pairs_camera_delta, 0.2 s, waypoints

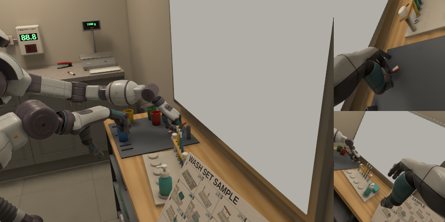R -168 90 941, 39 69 60, 64 -68 36, 85, tips 21 5 153, 33 111 155, 9 111 154. L 43 108 1728, 19 81 56, -86 -14 49, 0, tips 24 -45 133, 27 -69 136, 9 -56 79. Base. Camera 762, -5 -93 -36

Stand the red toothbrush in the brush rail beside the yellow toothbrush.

R: position x=+0 y=+0 z=+0 grip=-1 thumb thumb_x=+0 thumb_y=+0 thumb_z=+0 index index_x=+0 index_y=+0 index_z=+0 middle middle_x=+0 middle_y=+1 middle_z=+0 | L: position x=-4 y=+2 z=-6 rotation rx=-0.2 ry=+0.0 rz=+0.2 thumb thumb_x=+1 thumb_y=-8 thumb_z=-4 index index_x=+2 index_y=+7 index_z=-4 middle middle_x=+0 middle_y=+0 middle_z=+0 | base forward=+0 left=+0 turn_left=+0.0
